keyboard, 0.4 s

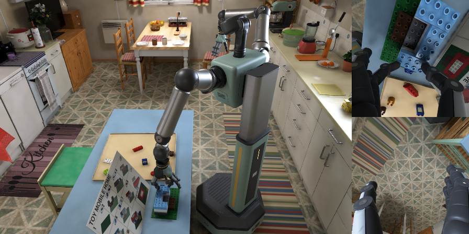R 345 717 1996, 0 100 0, -76 0 -65, 126, tips 0 -75 145, 23 74 147, 0 74 147, -23 74 147. L -92 1019 879, -1 100 0, -97 -1 -24, 40, tips 0 30 145, 23 -77 145, 0 -27 146, -23 -84 143. Base. Camera 1112, -2 56 83, 100 3 0

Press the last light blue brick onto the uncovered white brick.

L> f11 w2 x15
